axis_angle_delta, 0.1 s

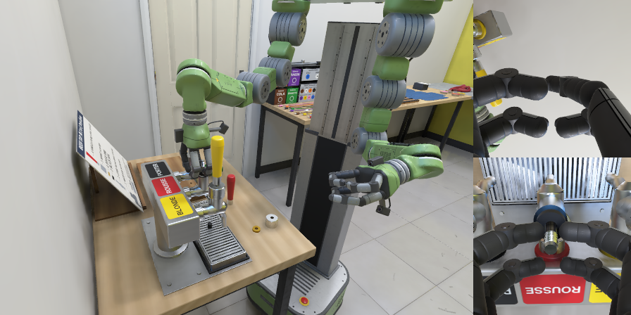R 617 -63 233, 0 0 -100, 29 96 0, 11, tips 18 -13 130, 18 14 130, -18 15 130, -18 -15 131. L 519 282 293, 92 -36 -16, 40 85 35, 0, tips 0 0 146, 18 -11 108, -18 -11 108, -18 11 108. Base. Camera 998 455 605, -64 -62 -45, -71 70 4

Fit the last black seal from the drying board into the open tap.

right position: -0.1 0.0 -0.8; rotation: -0.98 0.13 0.14 0.2; gripper: 1.7; thumb: 0.0 -0.3 0.4; index: 0.0 0.2 0.3; middle: 0.0 0.0 0.0; ring: 0.0 0.0 0.0
left position: 0.1 0.0 0.0; thumb: 0.0 -0.1 0.0; index: 0.0 -0.1 0.1; middle: 0.0 -0.1 0.0; ring: 0.0 0.0 0.1
base: 0.0 0.0 0.0
